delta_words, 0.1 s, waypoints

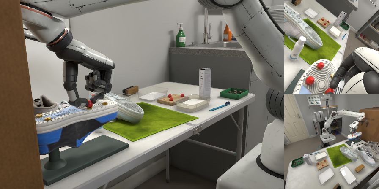R -148 213 737, 3 100 3, 68 -4 73, 2, tips 25 49 155, 26 81 158, 9 64 90, -14 61 80, -32 59 73. Base. Camera 1072, -1 24 97, 100 3 0

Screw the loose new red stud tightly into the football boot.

R up 6 away 3 tipnear 1 ccw 38 open 7t501496500i499506500m500499503r500500501l501498502 B500500500
